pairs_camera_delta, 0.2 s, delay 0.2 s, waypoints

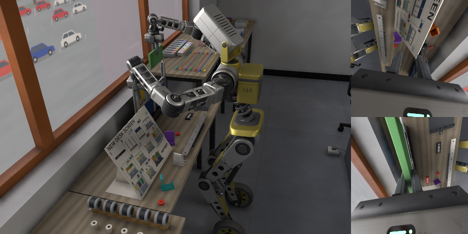R -126 -407 2018, 5 87 49, 94 12 -31, 11. L -161 -96 1601, 12 71 69, -95 -12 29, 34. Base. Camera 1055, -4 -87 -50

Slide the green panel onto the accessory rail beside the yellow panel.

R: position x=-2 y=+0 z=+5 rotation rx=-0.1 ry=-0.4 rz=+0.0 grip=-11 | L: position x=+0 y=+0 z=+1 rotation rx=+0.1 ry=+0.0 rz=-0.2 | base forward=+0 left=+0 turn_left=+0.0
